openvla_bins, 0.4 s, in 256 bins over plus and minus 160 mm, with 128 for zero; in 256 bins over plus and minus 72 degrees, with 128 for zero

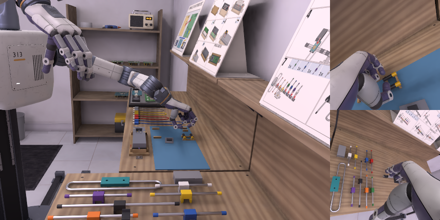R -215 -86 589, -5 96 28, 92 15 -35, 96, tips 15 -12 123, 21 106 124, 4 106 125, -13 107 122, -28 104 102. L 83 78 1099, 18 97 16, -98 19 -4, 8, tips 17 -31 106, 18 -64 108, 6 -44 75, -10 -40 66, -22 -39 60. Base. Camera 1210, 5 -96 -28

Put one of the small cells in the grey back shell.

128 128 128 128 128 128 255 128 128 128 128 128 128 128 128 128 128 128 128 128 128 128 128 135 129 128 128 128 23 128 128 128 128 128 128 128 128 128 128 128 128 128 128 128 128 128 128
